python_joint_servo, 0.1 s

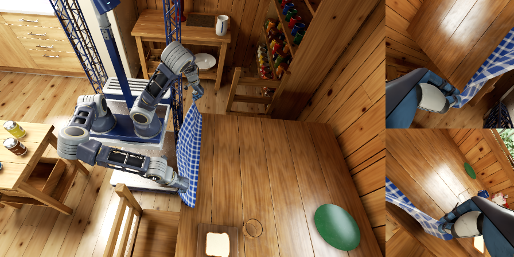R joints -13 63 68 86 -61 41 1, 541 373 203, 0 -9 -100, 3 100 -9, 0, tips 13 33 105, 18 43 106, 4 43 106, -10 38 102. L joints 86 28 -63 133 -114 -44 70, -36 389 203, -1 -32 -95, -3 -95 32, 0, tips 13 -32 104, 18 -42 106, 4 -39 104, -11 -38 102. Torso joints 527. Camera 866 434 1116, -59 -3 -81, -9 100 2
right.servo_j([-0.227, 1.103, 1.191, 1.497, -1.058, 0.709, 0.011])
right.gripper.move(0.000)
right.move_thumb(0.013, 0.033, 0.105)
right.move_index(0.018, 0.043, 0.106)
right.move_middle(0.004, 0.043, 0.106)
right.move_ring(-0.010, 0.038, 0.102)
left.servo_j([1.509, 0.485, -1.101, 2.318, -1.993, -0.776, 1.222])
left.gripper.move(0.000)
left.move_thumb(0.013, -0.032, 0.104)
left.move_index(0.018, -0.042, 0.106)
left.move_middle(0.004, -0.039, 0.104)
left.move_ring(-0.011, -0.038, 0.102)
torso.move(0.527)

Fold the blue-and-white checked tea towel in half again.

right.servo_j([-0.191, 1.061, 1.242, 1.476, -0.986, 0.815, -0.057])
right.move_thumb(0.020, 0.077, 0.076)
right.move_index(0.014, 0.015, 0.088)
right.move_middle(0.004, 0.029, 0.098)
left.servo_j([1.383, 0.455, -1.274, 2.278, -2.237, -0.837, 1.426])
left.move_thumb(0.019, -0.070, 0.078)
left.move_index(0.015, -0.017, 0.090)
left.move_middle(0.004, -0.029, 0.097)
left.move_ring(-0.010, -0.039, 0.102)
